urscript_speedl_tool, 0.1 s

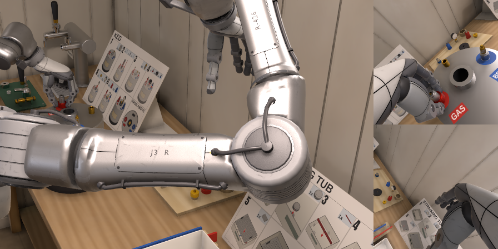R 91 442 1016, 0 100 0, 62 0 79, 104, tips 9 -10 133, 25 112 135, 7 113 135, -11 113 131. L -356 757 1516, 0 100 0, -95 0 -30, 17, tips 16 -35 134, 26 -68 136, 7 -67 135, -11 -44 62. Base. Camera 980, 1 48 88, 100 -3 0

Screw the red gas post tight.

speedl(in_tool([-0.004, -0.001, 0.001, 0.00, 0.00, 0.00]), a=5) # right
rq_move(0) # right
set_thumb([0.000, 0.000, 0.000]) # right
set_index([0.000, 0.000, 0.000]) # right
set_middle([0.000, 0.000, 0.000]) # right
set_ring([0.000, 0.000, 0.000]) # right
speedl(in_tool([-0.009, 0.002, -0.002, 0.02, -0.03, 0.97]), a=5) # left
rq_move(249) # left
set_thumb([0.000, 0.000, 0.000]) # left
set_index([0.000, 0.000, 0.000]) # left
set_middle([0.000, 0.000, 0.000]) # left
set_ring([0.000, 0.000, 0.000]) # left
set_base([0.000, 0.000, 0.00])
